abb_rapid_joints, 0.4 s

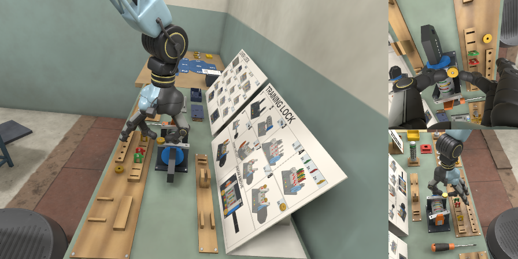R joints 29 42 36 108 -37 42 -127, 694 -25 99, 0 0 -100, -91 42 0, 24, tips 0 -25 158, 30 103 172, 0 22 160, -30 104 172. Torso joints 518. Camera 637 -551 487, 24 80 -54, 97 -21 12
MoveAbsJ [29.5,42.3,35.9,108.2,-36.8,41.5,-127.3], vmax, fine, tool0;
g_MoveTo 23.8;
Set_thumb [0.0,-25.1,158.2];
Set_index [30.3,103.1,172.3];
Set_middle [0.0,21.9,160.5];
Set_ring [-30.3,104.2,172.3];
Set_torso [518.2];

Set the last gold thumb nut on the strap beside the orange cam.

MoveAbsJ [29.9,41.6,36.5,108.2,-36.3,42.2,-127.7], vmax, fine, tool0;
g_MoveTo 24.8;
Set_thumb [0.0,-25.3,158.2];
Set_index [30.3,122.8,158.1];
Set_middle [0.0,23.2,160.4];
Set_ring [-30.3,124.1,157.3];
